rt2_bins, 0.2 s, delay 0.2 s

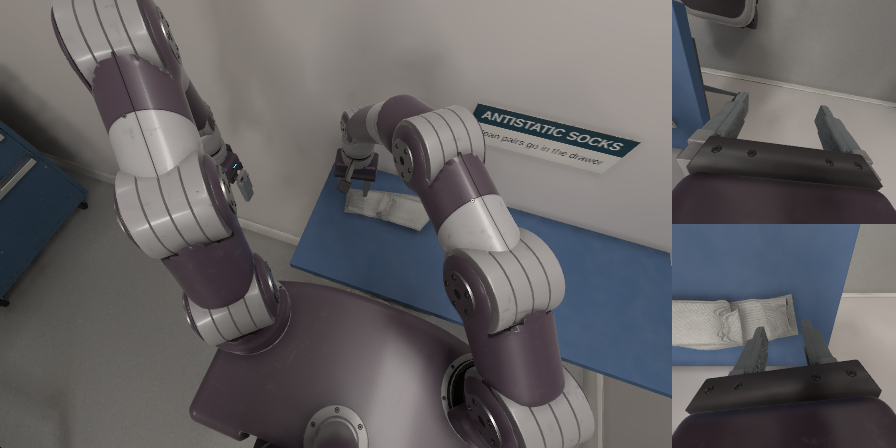R 449 132 868, -1 0 -100, -18 98 0, 48. L 324 412 905, 0 0 -100, 0 100 0, 94. Base. Camera 2 24 1567, 43 15 -89, 33 -94 0

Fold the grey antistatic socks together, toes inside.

0 128 128 114 120 125 128 124 128 128 128 128 128 128 0 128 128 128
